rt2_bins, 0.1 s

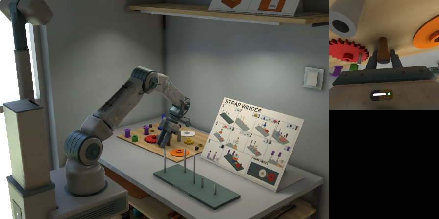R 559 179 24, -49 10 -87, -21 -98 0, 34. Base. Camera -577 -1307 793, 59 75 -30, 79 -62 -1

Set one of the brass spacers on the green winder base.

0 128 128 128 128 128 128 188 128 128 128
